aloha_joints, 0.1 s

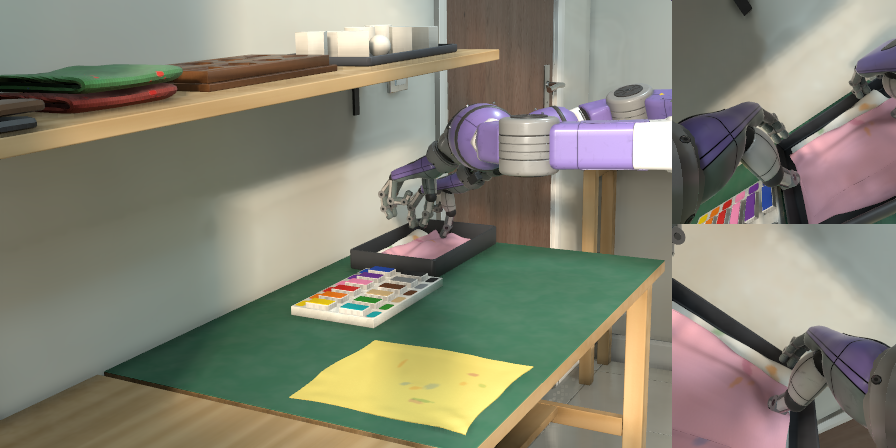R joints 122 20 -108 59 -130 39 -113, 770 -108 38, 24 0 -97, 97 2 24, 56, tips 15 11 124, 24 82 125, 6 83 125, -10 40 66. L joints 123 25 -93 77 49 -61 65, 718 80 107, 17 0 -98, -98 -2 -17, 55, tips 15 -12 125, 24 -82 125, 7 -82 125, -10 -40 66. Torso joints 316. Base. Camera -202 1750 544, 53 -82 -23, -84 -54 -3
[2.152, 0.443, -1.628, 1.343, 0.852, -1.065, 1.135, 0.58, 0.015, -0.012, 0.125, 0.024, -0.082, 0.125, 0.007, -0.082, 0.125, -0.010, -0.040, 0.066, 2.127, 0.351, -1.893, 1.034, -2.269, 0.678, -1.977, 0.58, 0.015, 0.011, 0.124, 0.024, 0.082, 0.125, 0.006, 0.083, 0.125, -0.010, 0.040, 0.066, 0.316, 0.000, 0.000, 0.000]

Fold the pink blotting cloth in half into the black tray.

[2.151, 0.443, -1.628, 1.343, 0.852, -1.065, 1.134, 0.58, 0.015, -0.012, 0.125, 0.024, -0.082, 0.125, 0.007, -0.082, 0.125, -0.010, -0.041, 0.066, 2.119, 0.354, -1.895, 1.044, -2.288, 0.678, -1.958, 0.59, 0.014, 0.011, 0.124, 0.024, 0.082, 0.125, 0.006, 0.083, 0.125, -0.010, 0.040, 0.066, 0.316, 0.000, 0.000, 0.000]
